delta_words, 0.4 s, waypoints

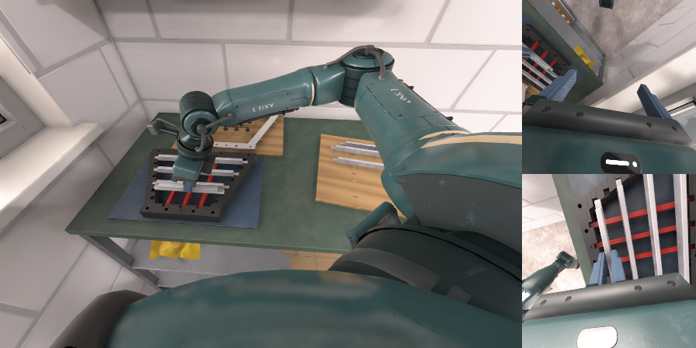R -177 383 321, -34 94 3, 8 0 100, 9. L -386 164 100, 0 100 0, -82 0 -57, 110. Base. Head -35 47. Camera 475, 0 73 68, 100 0 0

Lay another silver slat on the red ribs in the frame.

R left 24 down 18 near 5 tipaway 0 close 9 L right 0 tipaway 0 B500500500
